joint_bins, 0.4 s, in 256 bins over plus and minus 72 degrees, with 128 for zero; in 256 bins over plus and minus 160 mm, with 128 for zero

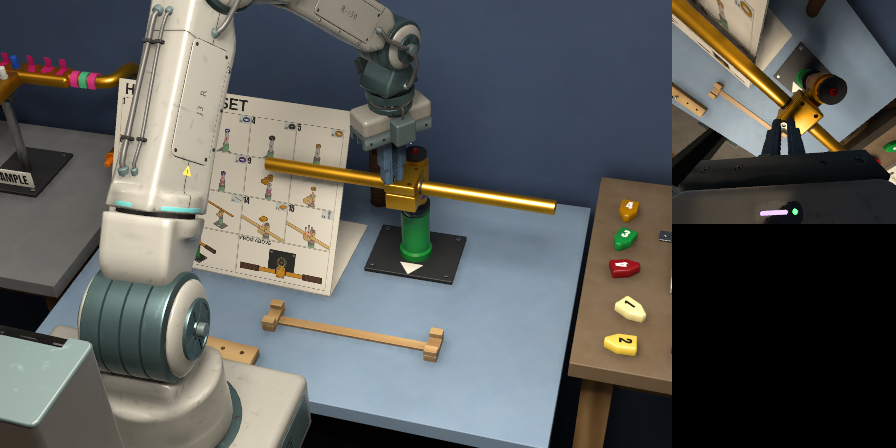R joints -3 38 -23 99 19 48 106, 574 -120 1004, 0 0 -100, 73 -69 0, 8. Torso joints 607. Base. Camera -552 -461 1860, 73 28 -63, 31 -95 -6

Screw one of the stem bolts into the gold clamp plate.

112 133 105 128 146 134 205 0 128 128 128 128
